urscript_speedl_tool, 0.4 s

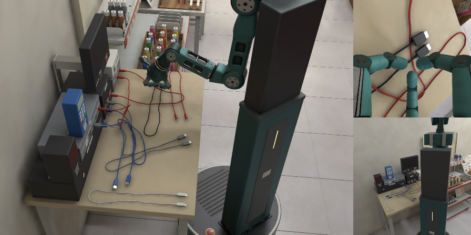R -68 1172 1453, -1 91 42, 93 -15 34, 17, tips 0 -17 136, 14 8 136, -15 8 136. Base. Camera 1220, 1 69 72, 100 -1 0

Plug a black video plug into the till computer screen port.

speedl(in_tool([-0.015, 0.014, -0.002, -0.13, 0.02, -0.04]), a=5)
rq_move(225)
set_thumb([0.000, 0.000, 0.000])
set_index([0.000, 0.000, 0.000])
set_middle([0.000, 0.000, 0.000])
set_base([0.000, 0.000, 0.000])
